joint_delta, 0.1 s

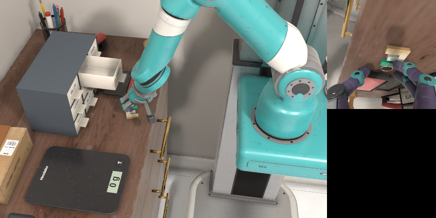R joints 87 38 124 -89 28 42, -11 -381 25, -40 -26 -88, 53 -85 1, 34, tips 0 -25 123, 10 23 122, -10 24 123. Torso joints 535. Camera 734 -193 792, -69 -10 -72, -15 99 0

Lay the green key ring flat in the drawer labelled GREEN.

R459500509515514517501t500500500i500501501m500501500
